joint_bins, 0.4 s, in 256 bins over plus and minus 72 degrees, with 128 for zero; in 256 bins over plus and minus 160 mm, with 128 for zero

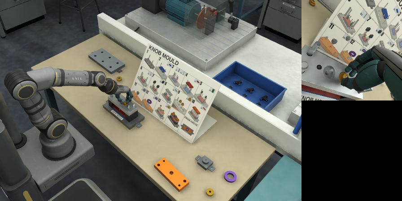R joints -1 -20 -8 141 -31 23 38, 394 -63 100, 4 -3 -100, 94 -35 5, 13, tips 12 27 105, 17 53 107, 4 53 107. Torso joints 487. Base. Camera -245 -883 1151, 49 50 -71, 71 -70 0

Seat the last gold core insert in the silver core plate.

121 142 135 110 133 135 130 78 129 124 128 128 132 127 128 132 127 128 128 128 128
